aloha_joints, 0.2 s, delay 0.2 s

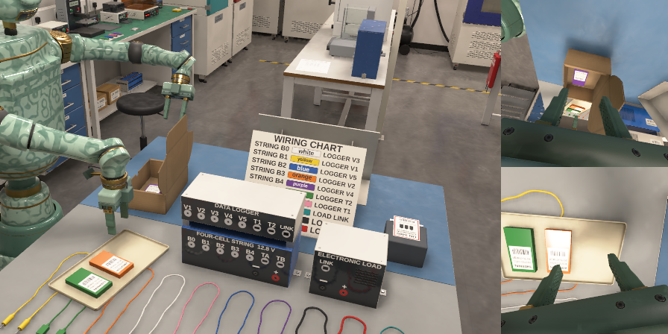R joints 98 45 -112 73 122 -84 49, 560 -343 110, 0 1 -100, -2 100 1, 72. L joints 81 49 -72 87 135 -89 -30, 529 195 216, 1 -58 -81, 100 0 0, 50. Torso joints 351. Base. Camera 1114 -1379 893, -16 87 -46, 98 21 5
[1.417, 0.862, -1.256, 1.524, 2.358, -1.559, -0.525, 0.46, 1.714, 0.778, -1.948, 1.269, 2.131, -1.463, 0.860, 0.66, 0.351, 0.000, 0.000, 0.000]

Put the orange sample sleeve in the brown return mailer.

[1.417, 0.862, -1.256, 1.523, 2.358, -1.559, -0.526, 0.46, 1.688, 0.803, -1.948, 1.091, 2.184, -1.479, 0.960, 0.66, 0.351, 0.000, 0.000, 0.000]
